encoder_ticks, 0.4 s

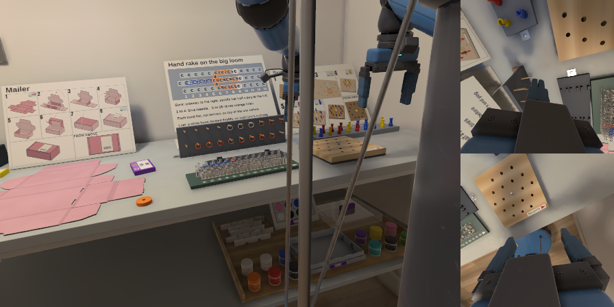R joints -5 -2 119 -1 -109 5, 434 -187 163, 14 0 -99, 0 -100 0, 94. L joints -23 39 46 -9 -78 -78, 648 9 103, 19 8 -98, -96 23 -17, 1. Torso joints 755. Base. Camera -223 172 250, 96 5 -28, 2 -100 -8
1989,2024,3399,2038,813,2101,94,1785,2496,2574,1948,1165,1156,1,755,0,0,2048

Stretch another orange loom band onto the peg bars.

1989,2024,3399,2038,813,2101,94,1821,2523,2536,2031,1107,872,5,755,0,0,2048
